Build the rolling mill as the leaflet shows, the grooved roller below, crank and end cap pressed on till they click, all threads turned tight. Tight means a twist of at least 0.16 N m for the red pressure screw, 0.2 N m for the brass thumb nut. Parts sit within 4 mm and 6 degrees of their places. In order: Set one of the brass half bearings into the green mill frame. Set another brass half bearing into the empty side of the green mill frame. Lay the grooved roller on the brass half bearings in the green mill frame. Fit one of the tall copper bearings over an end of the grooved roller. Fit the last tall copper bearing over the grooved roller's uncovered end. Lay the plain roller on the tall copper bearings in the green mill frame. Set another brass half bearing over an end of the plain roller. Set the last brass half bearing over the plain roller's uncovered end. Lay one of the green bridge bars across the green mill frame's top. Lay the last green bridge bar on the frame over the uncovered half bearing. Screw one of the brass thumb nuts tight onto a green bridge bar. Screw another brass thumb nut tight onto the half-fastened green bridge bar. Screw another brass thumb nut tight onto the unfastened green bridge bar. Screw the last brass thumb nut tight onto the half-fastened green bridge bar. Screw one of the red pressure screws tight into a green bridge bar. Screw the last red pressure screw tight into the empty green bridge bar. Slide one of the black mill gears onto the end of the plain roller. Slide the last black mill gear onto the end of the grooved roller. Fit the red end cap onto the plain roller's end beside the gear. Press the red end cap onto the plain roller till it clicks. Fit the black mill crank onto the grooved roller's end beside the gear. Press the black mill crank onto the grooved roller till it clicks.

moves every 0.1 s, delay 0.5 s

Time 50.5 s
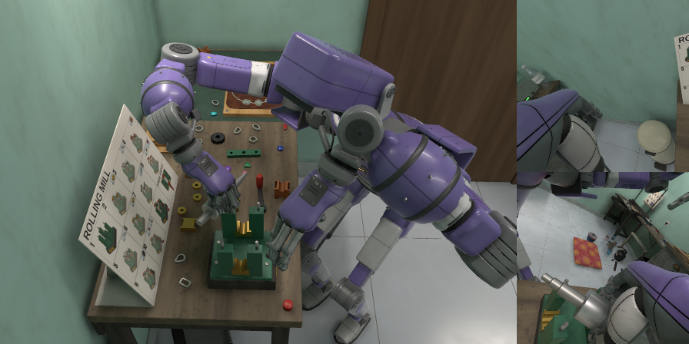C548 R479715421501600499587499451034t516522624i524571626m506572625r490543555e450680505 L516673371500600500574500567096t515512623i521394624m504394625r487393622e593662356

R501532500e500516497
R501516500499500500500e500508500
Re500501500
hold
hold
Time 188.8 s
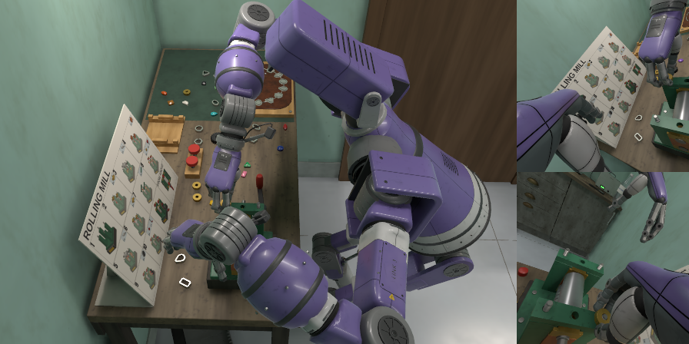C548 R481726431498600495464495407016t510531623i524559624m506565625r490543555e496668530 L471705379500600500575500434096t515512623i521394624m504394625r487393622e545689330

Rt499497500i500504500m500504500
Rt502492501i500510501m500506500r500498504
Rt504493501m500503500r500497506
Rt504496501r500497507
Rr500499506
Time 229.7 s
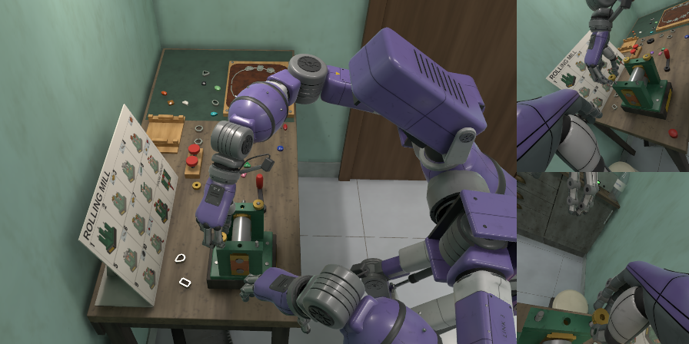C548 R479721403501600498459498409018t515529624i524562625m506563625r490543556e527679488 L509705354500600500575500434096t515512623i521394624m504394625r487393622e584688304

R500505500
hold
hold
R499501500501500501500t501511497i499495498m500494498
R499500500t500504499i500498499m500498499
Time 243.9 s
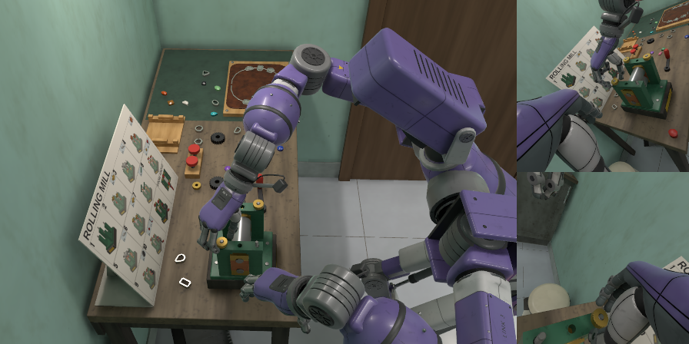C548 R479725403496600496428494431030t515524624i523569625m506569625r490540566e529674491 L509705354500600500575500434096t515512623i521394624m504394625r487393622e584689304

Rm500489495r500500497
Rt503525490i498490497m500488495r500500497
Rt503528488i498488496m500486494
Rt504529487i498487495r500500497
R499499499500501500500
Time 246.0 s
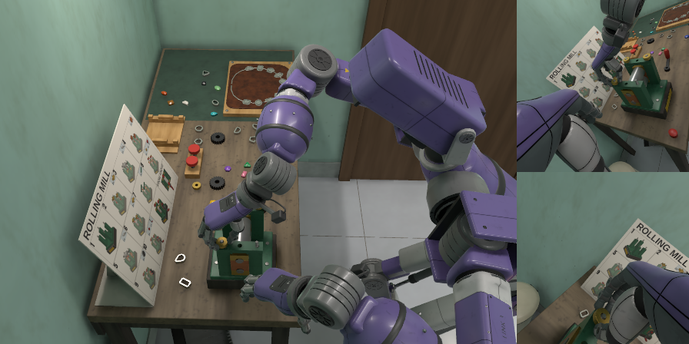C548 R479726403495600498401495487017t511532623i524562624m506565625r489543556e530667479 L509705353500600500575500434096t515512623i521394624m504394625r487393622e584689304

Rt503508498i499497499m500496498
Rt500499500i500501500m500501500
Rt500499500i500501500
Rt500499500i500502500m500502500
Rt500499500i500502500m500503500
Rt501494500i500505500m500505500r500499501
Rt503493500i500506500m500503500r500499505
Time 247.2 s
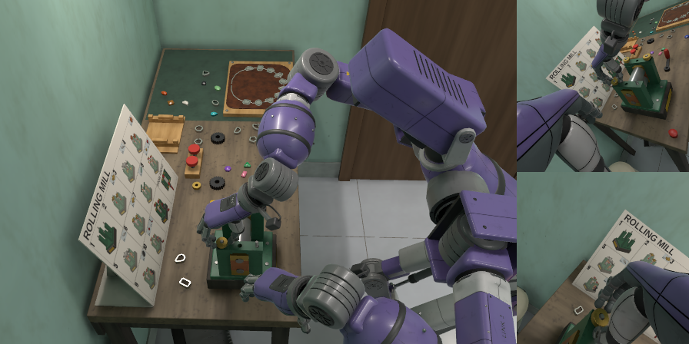C548 R479725403495600499400495501026t511527624i524566624m506569625r489543556e530666475 L509705354500600500575500434096t515512623i521394624m504394625r487393622e584689304

R500501500500481500500t501500500
R500501501500464500500t501500500e498507531
R499501502500455501500
R500501502500453501500t500503500i500497500m501498501
R499501501500454500500t499508500i500491500m501493501
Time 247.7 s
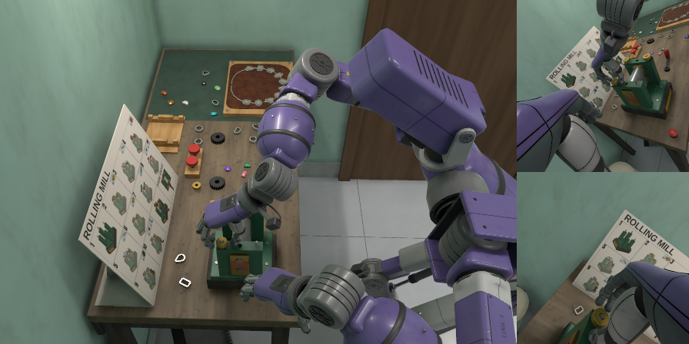C548 R479725403495600499400495501032t514523625i524570625m506570625r490540565e530666475 L509705354500600500575500434096t515512623i521394624m504394625r487393622e584689304

R498500501500458500500t499511500i500488500m500489500
R499499501499471501500t500506499i499497499m500497499
R500500500499486501500t501517494i498493497m499494496r500501498e499506502
R500500500t501528489i497488495m499489494r500500497
Rt501530487i498485495m499487494r500500497
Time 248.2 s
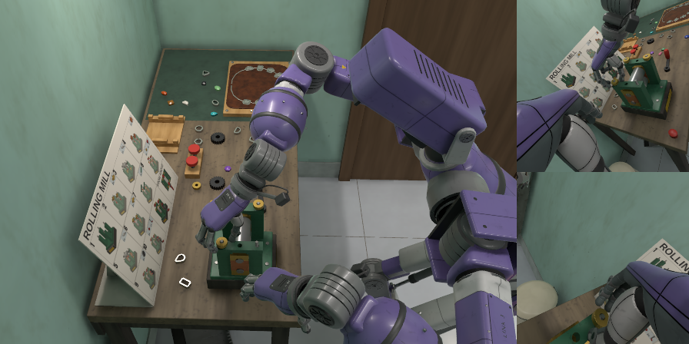C548 R479725403495600497412495452032t516524624i524570625m506570625r490540566e529671488 L509705354500600500575500434096t515512623i521394624m504394625r487393622e584689304

Rt501530487i498484494m500486494r500500497
R499499500500506500500r500500497
R499499499500513500500i497485495r500500497
R499499499500517500500r500500497
R499499500500518500500
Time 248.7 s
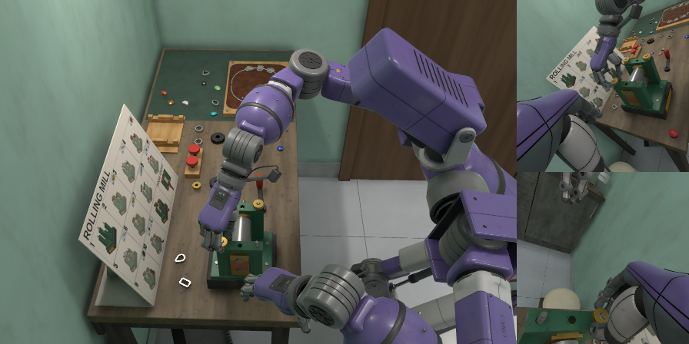C548 R479726403497600495447494415018t517531624i524563625m506564625r490541564e528678492 L509705354500600500575500434096t515512623i521394624m504394625r487393622e584689304

R499499500500519500500r500501497
R499499500500519501500
R498499501500519501500
R498499501500518500500t509530487i498487495m499484493r500501499e502488489
R498499501500516500500
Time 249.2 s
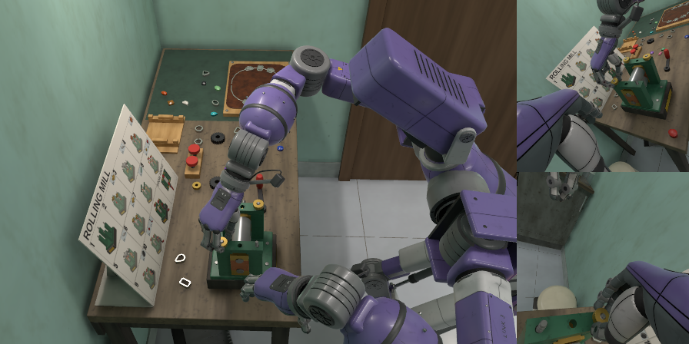C548 R479726403497600496436495424017t514531624i524562625m506564625r490540559e529675491 L509705354500600500575500434096t515512623i521394624m504394625r487393622e584689304

R498499501500511500500
R498499502500508501500t514530487r500501500
R498499502500507501500
R498499502500507500500
R500500500500499500500t517530487m499483493
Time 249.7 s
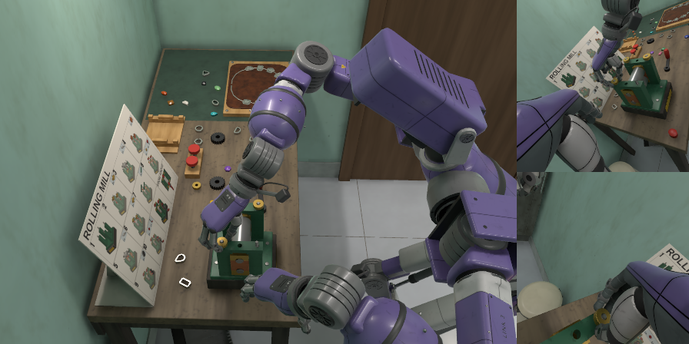C548 R479726403496600496417494445017t509531623i524561625m507565625r490541557e529670488 L509705353500600500575500434096t515512623i521394624m504394625r487393622e584689304

hold
Rt519531487
hold
hold
Rt513521493i497492497m499488495
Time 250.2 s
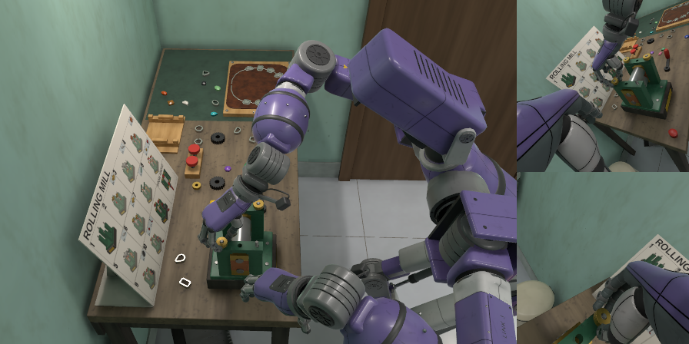C548 R479726403495600497409494458016t507532623i525560624m507565625r490543556e530668485 L509705353500600500575500434096t515512623i521394624m504394625r487393622e584689304

Rt503505499i499498499m500497499
Rt500499500i500501500m500501500
Rt500499500i500501500m500501500
Rt500499500i500502500m500501500
Rt500498500i500502500m500502500
Rt503492500i500508500m500507500r500499502
Rt505491501i500510501r500499505
Rt506494501i499507501m499503500r500499505
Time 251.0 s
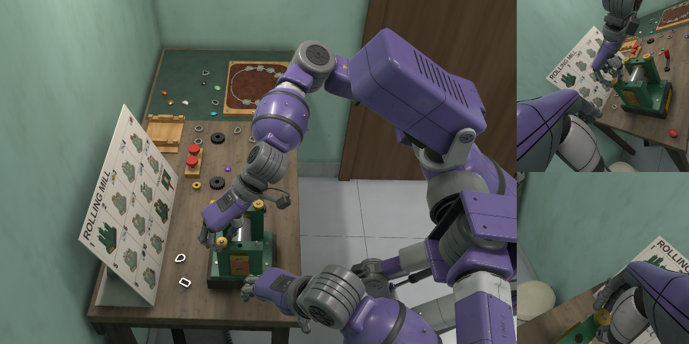C548 R479726403495600497410494456019t507530623i525562625m507567626r490543556e530669486 L509705353500600500575500434096t515512623i521394624m504394625r487393622e584689304

Rt504498501m499499500r500499506
R500496500t503500500i499500500r500499505
R500484500t503501500r500499504
R499474503500501500500t504501500
R497472511500503500500t501501500
R493478520500505500500e507487512
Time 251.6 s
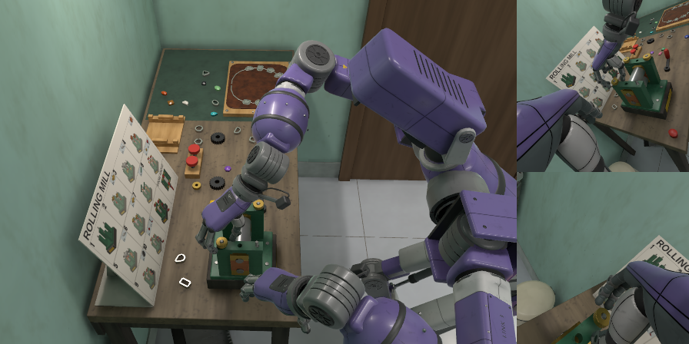C548 R479726403495600497410494457035t511522624i525571625m507574626r490542559e530668486 L509705354500600500575500434096t515512623i521394624m504394625r487393622e584689304

R489488533500508499500e507491519
R485497545500510499500e507497527
R482509556501513499500e506505532
R480517559501516499500e506508531
R481523558500517498500e506509528
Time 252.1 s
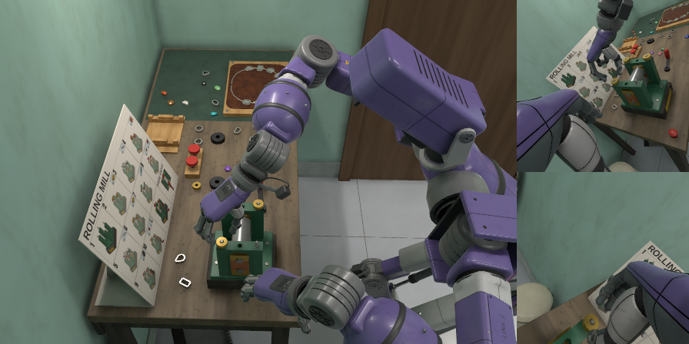C548 R479717405495600497409494458035t516522624i524572626m506572626r490540566e531665487 L509705353500600500575500434096t515512623i521394624m504394625r487393622e584689304

R481528558500518498500
R482531556501519499500
R482533555501519499500
R482536553500519499500e502517515
R483539552500518499500e501517512
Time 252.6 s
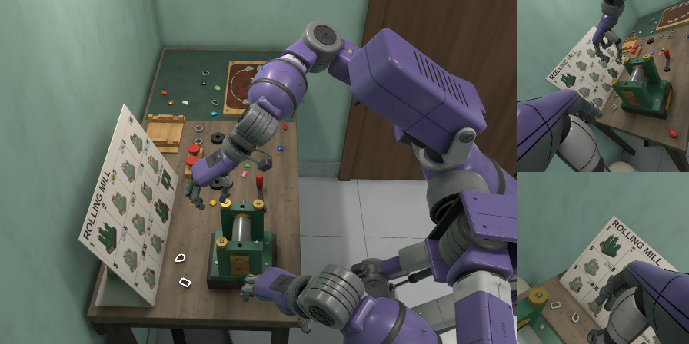C548 R471717428496600498403496477035t515522624i524572626m506572626r490540566e535665501 L509705354500600500575500434096t515512623i521394624m504394625r487393622e584689304

R484542550500517499500
R485543545500516499500
R487548541500515499500
R489546532501512500500e495523498
R493541520501508500500e495519495
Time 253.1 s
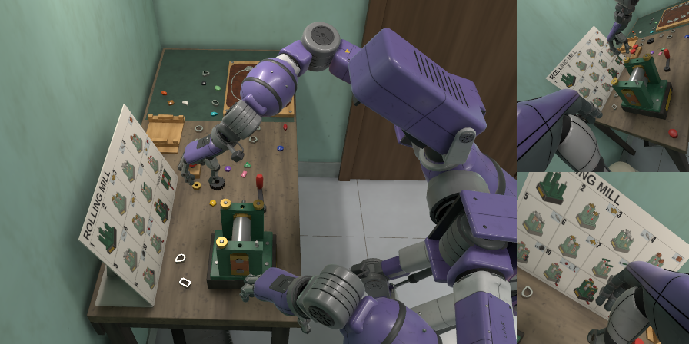C548 R462734457498600499401498511035t515522624i524572626m506572626r490540566e536673512 L509705354500600500575500434096t515512623i521394624m504394625r487393622e584689304

R496530510500505500500
R499516504
hold
hold
hold
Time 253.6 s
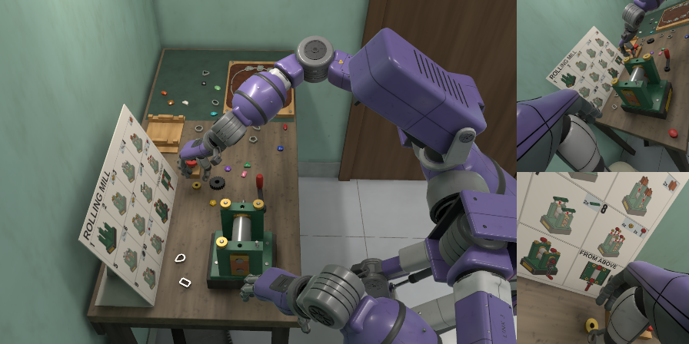C548 R455757480500600499407501537035t515522624i524572626m506572626r490540566e535685515 L509705354500600500575500434096t515512623i521394624m504394625r487393622e584689304

hold
hold
R499502499501500500500
R498505499
R498507499
R499506500
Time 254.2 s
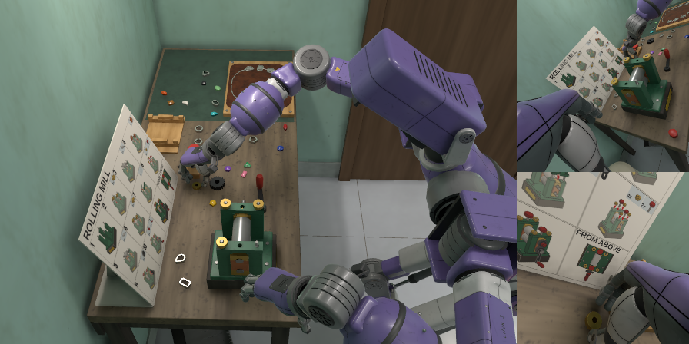C548 R454765483500600499409501541035t515522624i524572626m506572626r490540566e534689514 L509705354500600500575500434096t515512623i521394624m504394625r487393622e584689304

R500506499
R500506500
R500506500
hold
hold
R500500500t500501500i500498500m500498500
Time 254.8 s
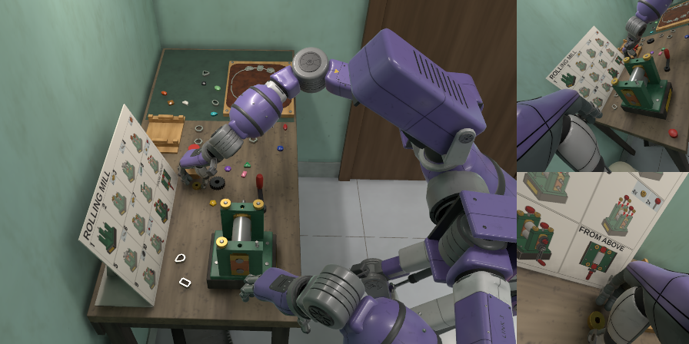C548 R453767483500600500409500542035t515522624i524572626m506572626r490540566e534691512 L509705354500600500575500434096t515512623i521394624m504394625r487393622e584689304

Rt500507500i500492500m500492500
Rt500512500i500488500m500488500
Rt500511500i500489500m500489500
Rt500503499i499498499m500498499
Rt501509497i499498498m500497497r500500498
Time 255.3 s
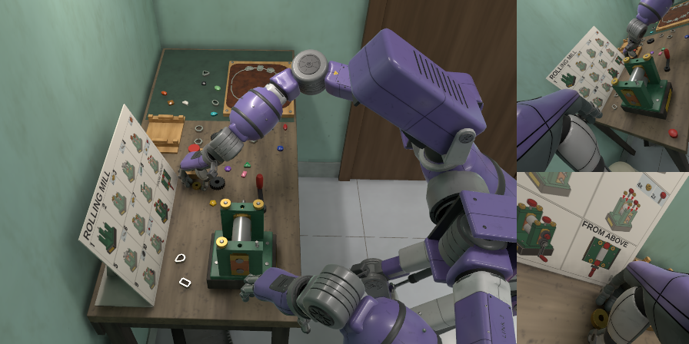C548 R453770482500600500409500541035t515522624i524572626m506572626r490540566e533692512 L509705354500600500575500434096t515512623i521394624m504394625r487393622e584689304

Rt501515495i499496498m500495496r500500497
Rt501514496i499495498
Rt501513496i499493498m499492497r500500497
Rr500500497
hold
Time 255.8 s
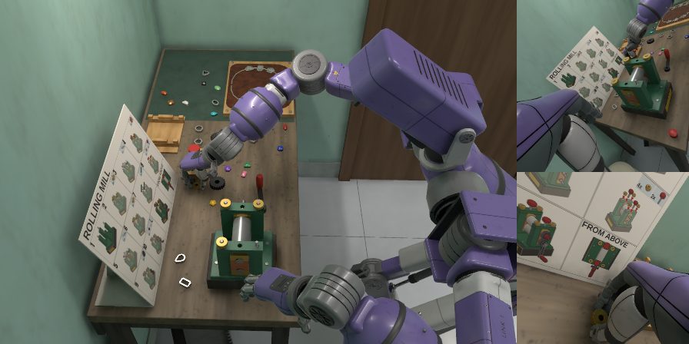C548 R453769482500600500409500541020t515528625i524563626m506564626r490540566e533692512 L509705354500600500575500434096t515512623i521394624m504394625r487393622e584689304

R500499500r500500497
R500489499500498500500
R501474498500495500500m500493498r500501497
R504458493500488500500e509474512
R508448486500482500500e511470515
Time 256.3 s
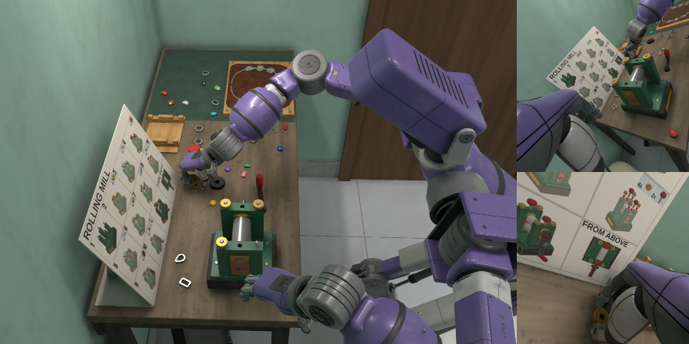C548 R453770482500600500409500541018t515530624i524563625m506564625r490541561e533692512 L509705354500600500575500434096t515512623i521394624m504394625r487393622e584689304

R513442476500475500500r500501499e514470515
R519446468500471500500e513473512
R522448460500468500500
R524452455500465500500
R527459453500463499500
